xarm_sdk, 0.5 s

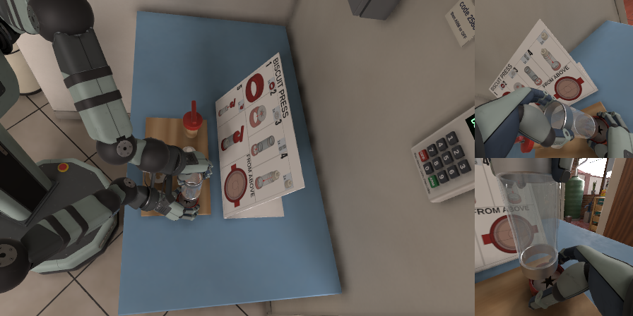R 579 89 25, 33 67 -66, 89 -45 -1, 62, tips 12 -3 105, 20 70 105, 6 73 105, -8 34 55. L 576 101 169, 0 0 -100, -68 -74 0, 46, tips 13 -9 105, 20 -67 105, 5 -68 105, -8 -36 47. Base. Camera 650 -200 917, 1 48 -88, 91 35 20
right.set_servo_cartesian([579.4, 88.7, 25.4, -179.5, -48.5, 63.0])
right.set_gripper_position(654)
right.move_thumb(12.3, -3.1, 105.2)
right.move_index(19.8, 69.9, 105.5)
right.move_middle(5.5, 73.1, 105.3)
right.move_ring(-8.3, 33.6, 55.1)
left.set_servo_cartesian([576.2, 101.2, 168.5, -179.8, -0.1, -42.5])
left.set_gripper_position(484)
left.move_thumb(13.4, -9.1, 104.6)
left.move_index(20.1, -67.3, 105.3)
left.move_middle(4.9, -67.8, 105.2)
left.move_ring(-8.3, -35.8, 47.3)
base.move(0.0, 0.0, 0.0)

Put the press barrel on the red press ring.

right.set_servo_cartesian([579.4, 88.8, 24.8, -179.6, -48.5, 63.0])
right.set_gripper_position(438)
right.move_thumb(14.5, 35.0, 102.2)
right.move_index(18.7, 50.2, 102.6)
right.move_middle(4.5, 55.2, 101.2)
right.move_ring(-8.3, 33.7, 50.7)
left.set_servo_cartesian([579.3, 92.0, 152.4, -179.7, -0.3, -35.8])
left.set_gripper_position(330)
left.move_thumb(14.4, -39.1, 97.6)
left.move_index(18.1, -53.3, 103.3)
left.move_middle(4.8, -52.3, 101.1)
left.move_ring(-8.3, -35.1, 47.9)
base.move(0.0, 0.2, 0.0)
